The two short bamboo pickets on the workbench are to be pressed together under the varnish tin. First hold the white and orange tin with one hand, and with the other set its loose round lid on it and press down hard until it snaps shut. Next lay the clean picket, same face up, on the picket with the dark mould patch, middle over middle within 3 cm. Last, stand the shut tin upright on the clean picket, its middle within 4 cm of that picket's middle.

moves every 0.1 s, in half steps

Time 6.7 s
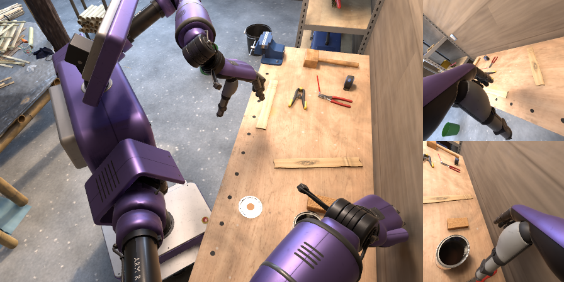C551 R591722328500600500589500545168t526481716i537682718m507683719r478684713l451681680e463637235 L515712467500600500411500455168t526519716i537318718m507317719r478316713l451319680e450634567

R497500497t500501500i500499500m500499500r500499500 L497498500t500499500i500501500m500501500r500501500
R494500497504500501500t500509501i500491501m500491500r500491500l500494504 L497502486500504500500t500491501i500509501m500509500r500509500l500507504
R487502493508502503500i500493501m500488500r500488500l500491505 L499510467500510500500t500488501i500514501m500512500r500512500l500509505
R480506488515502504500t500508501i500493500m500489500r500490500l500493504 L499520442500518500500t500485501i500514500m500512500r500512500l500509505
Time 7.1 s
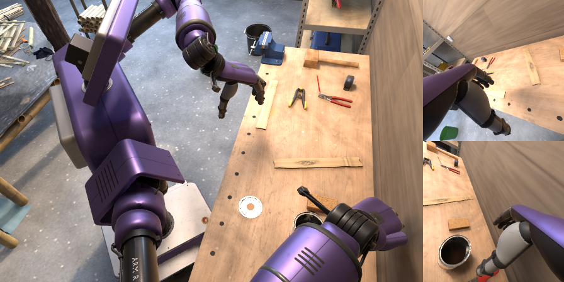C551 R589722328498600505590499544157t526490717i537674719m507673719r478674713l451674684e461636235 L515714463500600500409500460153t527508717i537330720m507327719r478326713l451326684e451635565

R475510486523504509500t500505500i500495500m500495500 L500528419501524499500t500487500i500512500m500512500r500512500l501509504
R471512481528506512500t500506501i500497500m500501500 L501534407500530497500t500487500i500512500m500512500r500512500l501510504e532532464
R469514480530506513500t500512502i500495501m500499500 L501538398499532499500t500487500i500513500m500512500r500512500l500511504e532536464
R469516480530506513500t500499500i500499500m500499500 L500538397497532497500t500487500i500512500m500512500r500512500l499512503e532544466
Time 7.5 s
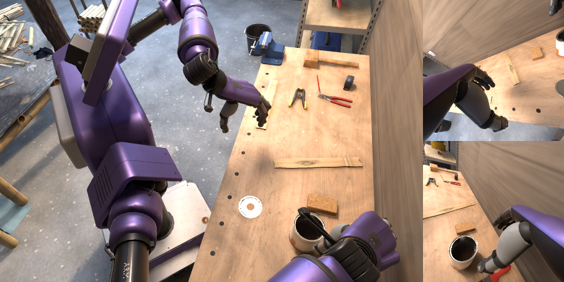C551 R583725326492596527591496541144t526500719i537669720m507671719r478671713l451672685e452640231 L516722442499600502402499482121t527491718i537346719m507342719r478341713l453345691e458639554

R471518478529506516500m500499500 L500538397497534497500t500488500i500512500m500512500r500512500l499512501e530548468
R475522477529506516500t500494499 L501538395494534497500t500489500i500512500m500512500r500512500e527548471
R478524477529506516500i500501500 L501538395494532497500t500491500i500505500m500512500r500512500
R479526476529506516500 L503538397493532496500t500497500i500504500m500505500r500505500
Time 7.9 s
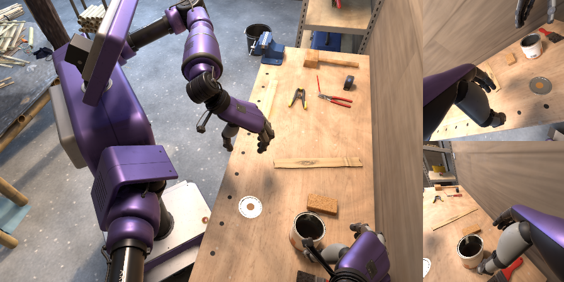C551 R577729323486586550593495535150t526494718i537670719m507670719r478671713l451672685e444649228 L517731419498600503400498508094t527478718i537358719m507357719r478357713l452355692e465645541

R482530476529506516500 L501540398493532496500t500497500i500502500m500505500r500504500l500501499
R485534476529506516500 L501538398493532496500i500504500m500501500e520550469
R489536474529506516500 L501538398493532496500t500490500i500507500m500503500e519550465
R490536473529506516500 L503536397493532496500t500497500i500502500m500501500e517552466
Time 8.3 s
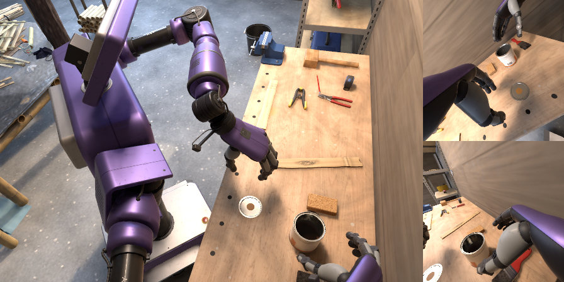C551 R574736319481569570595496530150t526494718i537670720m507670719r478671713l451672685e441660225 L517740397498600503406497534084t527472718i537363719m507360719r478359713l452356691e470652528

R492536474529506516500 L501538398493532496500t500501500i500498500
R492536477525504514500 L501538409493528496500
R493532482520504512500e530548499 L501538426492522494500
R496528487514504509500e524556499 L502538448492516494500
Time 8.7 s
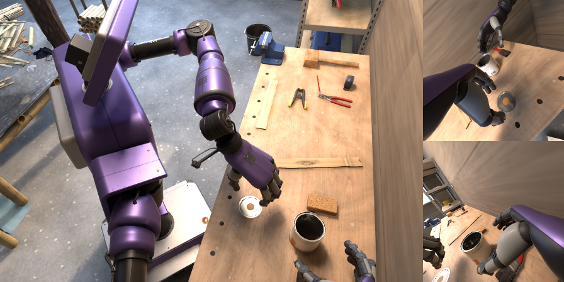C551 R573742316478552583596499527150t526494718i537670720m507670719r478671713l451672685e442672224 L518749378498600503415497553089t527475718i537360719m507360719r478359713l452356691e474660515

R496528493507502504500e525546500 L499536473e508574511
R496526496500502503500e527528502 L499528493e507584524
R497514500 L497516503494500497500
L497504503
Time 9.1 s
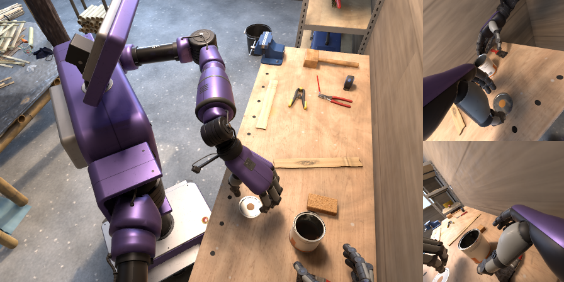C551 R573747316478549584597500526150t526494718i537670720m507670719r478671713l451672685e441679224 L519754376500600500416500555089t527475718i537360719m507360719r478359713l452356691e475671514

hold
hold
R499500499500500500500
hold
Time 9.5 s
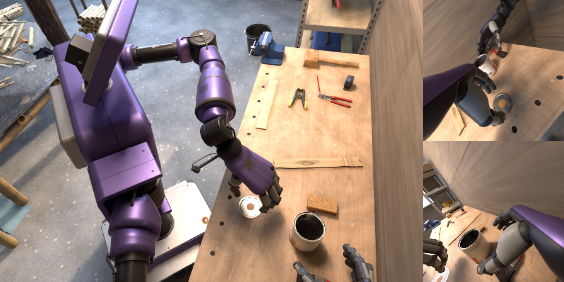C551 R573747315478550584597500526150t526494718i537670720m507670719r478671713l451672685e441679224 L518754376500600500416500554089t527475718i537360719m507360719r478359713l452356691e475671515

L496496499
hold
L497498500
hold
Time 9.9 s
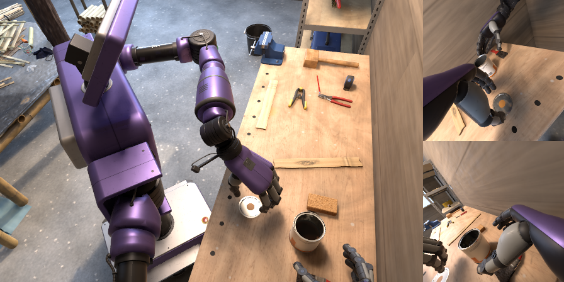C551 R573747315478550584597500526150t526494718i537670720m507670719r478671713l451672685e441679224 L518754376500600500416500554089t527475718i537360719m507360719r478359713l452356691e475671515

hold
R493502515t500502500i500498500m500497500r500498500e528514503 L496516496
R488506534t500504500i500496500m500495500r500495500l500498501e523528503 L494534494e501556507
R487512552t500504500i500496500m500495500e520538503 L496540496e500580511
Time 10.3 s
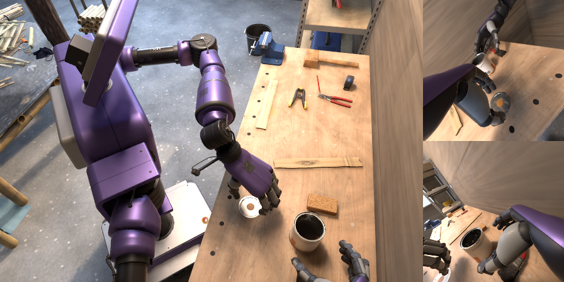C551 R572748320478550584597501526143t527497718i537667720m507667719r478668713l451671685e441682224 L518759375500600500416500554089t527475718i537360719m507360719r478359713l452356691e475676514

R484512563t500504500i500496500m500495500r500495500e521542505 L499534496e498562510
R478510572501498499500t500504500i500496500m500495500r500495500l501497501e521542505 L497526497
R476508570t500504500i500496500m500495500r500495500l501496502e521538505 L496518499
R482504559t500504500i500496500m500495500r500495500l500498501e525520503 L499512499e497530514
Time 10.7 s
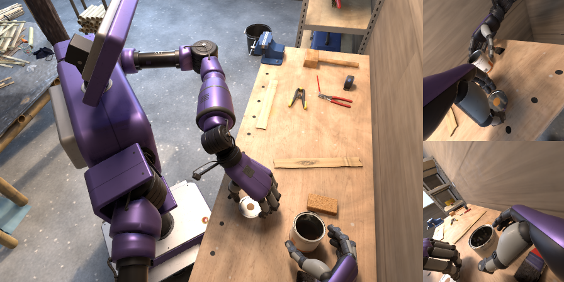C551 R568751336476549584596501527133t527502718i537662720m507661719r478662713l452667687e440691224 L518764375500600500416500555089t527476718i537360719m507360719r478359713l452356691e475684514

R485500545t500503500i500496500m500495500r500495500l500501500 L497510500e497538511
R488498534t500503500i500496500m500495500r500495500l500498501 L497508500e497532511
R490500524t500503500i500496500m500495500r500495500l500496502 Lt500501500e498520510
R494498511t500503500i500496500m500495500r500495500l500495502
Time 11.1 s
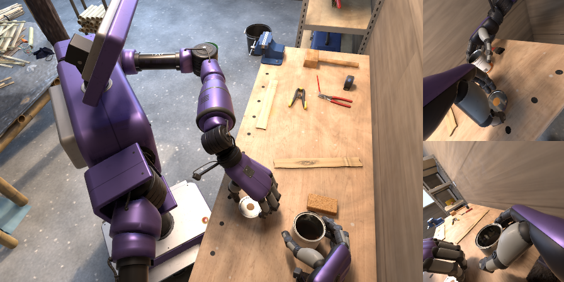C551 R566751343477550584596500527123t527506718i537657720m507654719r478656713l452664688e440691224 L518764375500600500416500554089t526476717i536360719m507360719r478359713l452356691e475688514

R497498503t500503500i500496500m500495500r500495500 L497508500500500500500t500501500
Rt499503500i500495500m500495500r500495500
Rt500503500i500495500m500495500r500495500l500496502 Lm500499500
Rt500503500i500495500m500495500r500495500l500490502
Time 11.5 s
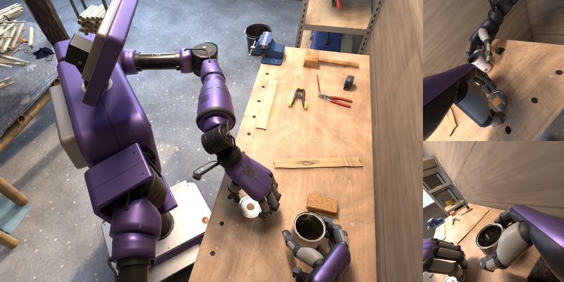C551 R566751343477550584596500527114t526509718i537651719m507648719r478649713l452660690e440692224 L518764375500600499416500554089t526476717i536360719m507360719r478359713l452356691e475688514

Rt500503500i500495500m500495500r500495500l500494502 Li501499500
Rt500504500i500495500m500495500r500495500l500496500
R497496497t500504500i500495500m499500500r500495500l499503498
Rt500504500i500495500m500501500r500495500 Lt500501501
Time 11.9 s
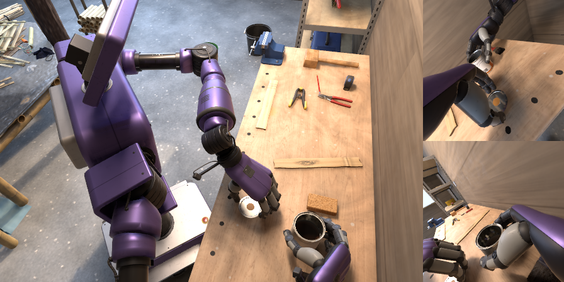C551 R566751343477550584596500527105t526513718i536645719m507645719r478643713l453647694e440692224 L518764375500600499416500554090t526476717i537360719m507360719r478359713l452356691e475688514

Rt500504500i500495500m500501500r500495500l499505498
R497500500t500504500i500495500r499500500 Lm500499501
Rt500504500i500495500r500501500 Lt500502500i500500501
Rt500504500i500498500m500499500r500499500l498511497 Lt500496500i500505501m500504501r500505500l500507500
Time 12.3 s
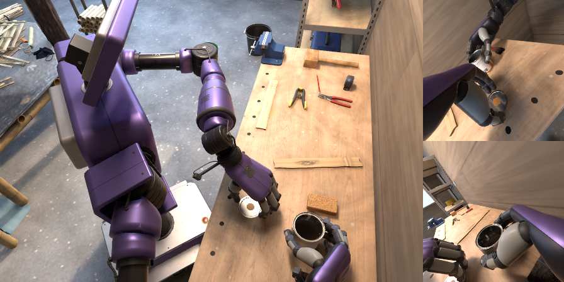C551 R565751343477550584596500527101t527516718i536641720m507646719r478643713l454646694e440692224 L518764375500600500416500554089t526476718i537360720m507360719r478359713l452356691e475688514

Rt500515499i500493499m500496499l498510497 L497504500i500505500m500505500
R499498499t501525498i500488499m500493499r500497500 Li500506500m500505500r500505500l500506500
Rt501528498i500486499m500493499r500496500l499504499 L497504500t500495500i500506500m500506500r500505500l500506500
Rt501530497i500483498m500491499 Li500505500m500505500r500505500l500506500
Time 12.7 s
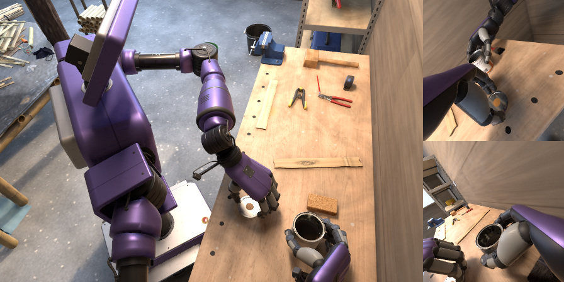C551 R565751343477550584596500527097t527519718i537640719m507644719r478642713l453653692e439692224 L518764375500600499416500554081t526473718i537366720m507365720r478366713l452365691e475688514

Rm500491499 Lt500495500i500506500m500506500r500505500l500506500
Lt500495499i500507499m500506499r500505500l500506500
Lt500495500i500506500m500506500r500505500l500506500
L497504500t500494500i500506500m500501500r500505500l500506500
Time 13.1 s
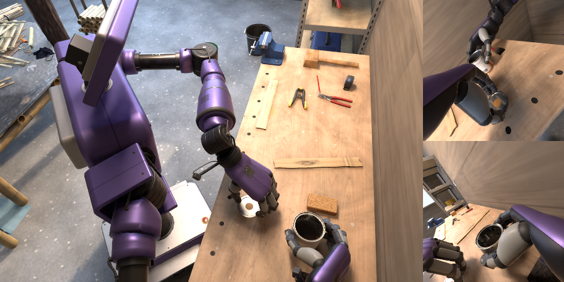C551 R566751343477550584596500527096t527519718i537640719m507643719r478642713l452656691e440692224 L518764375500600499416500554074t526470718i537373720m507368720r478372713l452373691e475688514

Lt500499500i500505500r500505500l500505500
Li500502499r500505500l500505500
L497504500501500501500t501488498i499507498m500505498r500503500l500498500
Lt501477496i499512497m500507498
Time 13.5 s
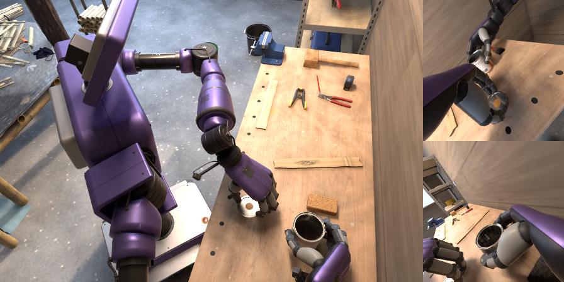C551 R566751343477550584596500527096t527519718i537640719m507643719r478642713l452656691e440692224 L518764375500600500416500554074t526470718i537373719m507368719r478378713l452376691e475688514

Lt502468494i499517497m500510498
L496494501
L497476500
R496490501 L499452499
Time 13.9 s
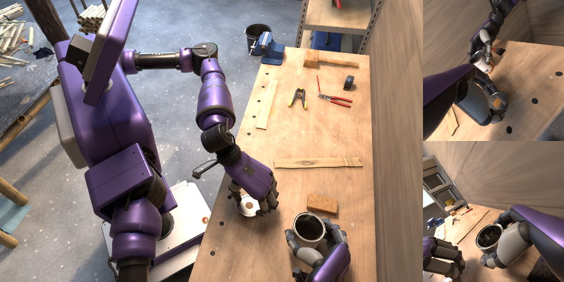C551 R566751343477550584596500527096t527519718i537640719m507643719r478642713l452656691e439692224 L518761375500600500416500554073t525469718i537372720m507367720r478378713l452374691e475687514

R493480507 L497430500e500466511
R483472522500498500500 L497416500e500458511
R470472543499496499500 L499404499e500458506
R458480563499490499500 L501402504501498501500e498456507
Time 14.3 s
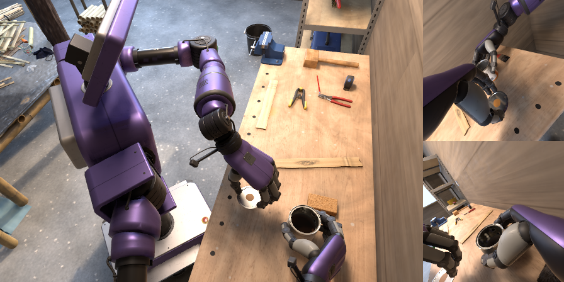C551 R561746350475550583596500529096t526519718i537639719m507643719r478642713l452656691e439689224 L518742375500600500416500554073t525469718i537372720m507367720r478378713l452374691e475677514

R454486576500482500500 L510402510500494500500
R452494580501478501500 L522414523500488500500
R452500580501476501500 L539436540501482501500e490424524
R451498579501478499500 L549458550501478501500e483396534
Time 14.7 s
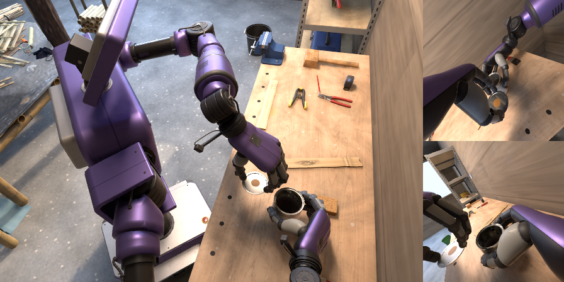C551 R550746368461550577589500545096t526519718i537639719m507643719r478642713l452656691e448688225 L525726382500600500410500544073t525469718i537372720m507367720r478378713l452374691e474662516

R451496579501478499500 L549476550500476500500e480408531
R449496580500478500500 L540490544500480497500e484440524
R452500580500480500500 L532494533500484497500e491474520
R457506573500486500500 L517498520501490499500
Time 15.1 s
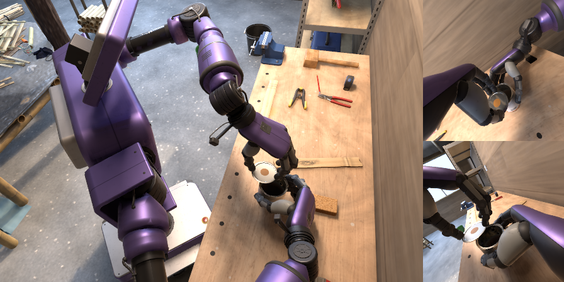C551 R539747386448550570581500559096t526519718i537639719m507643719r478642713l452656691e463687228 L534724391499600499405499531073t525469718i537372720m507367720r478378713l452374691e470646520

R462512556501494499500 L504498507
R473516535501498499500
R484514515
R497510503
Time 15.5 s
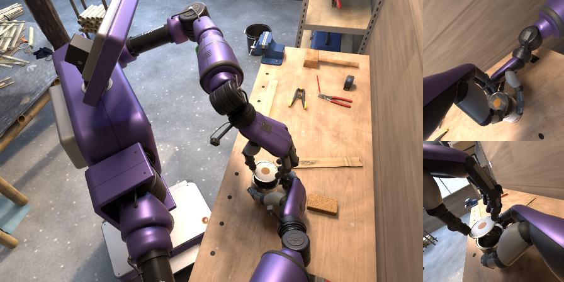C551 R534751393447549569579500562096t526519718i537639719m507643719r478642713l452656691e471686230 L534724391500600500405500531073t525469718i537372720m507367720r478378713l452374691e470645519

hold
hold
hold
hold
